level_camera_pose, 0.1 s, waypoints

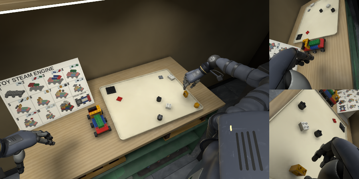R 360 730 756, -5 98 17, -95 0 -33, 21, tips 15 22 124, 16 72 125, 6 43 74, -10 40 66, -21 39 60. L -324 563 238, 0 100 0, -53 0 -85, 96, tips 15 12 123, 21 -106 124, 4 -106 125, -13 -107 122, -28 -104 102. Base. Camera 818, 1 71 71, 100 -2 0
R590682439495598517405500467021t500500500i500500500m500500500r500500500l500500500 L419641310500600500447500415096t500500500i500500500m500500500r500500500l500500500 B500500500

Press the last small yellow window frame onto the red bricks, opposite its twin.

R590689439494598516405500467009t500506500i500490500m501500499 L419641309500600500447500415096
